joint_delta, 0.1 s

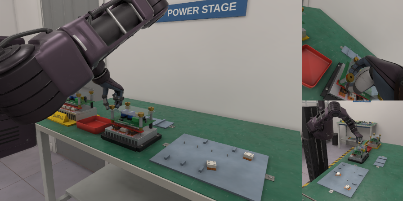R joints 123 8 -118 118 75 -72 121, 441 46 125, 0 0 -100, 99 -15 0, 26, tips 12 20 104, 20 59 106, 5 58 105, -9 34 54, -18 33 48. Torso joints 565. Base. Camera -59 -476 324, 80 55 -24, 57 -82 2

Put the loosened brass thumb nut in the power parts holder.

R526394470383691415692491t500504500i500494500m500495500r500499501l501499502 B500500500
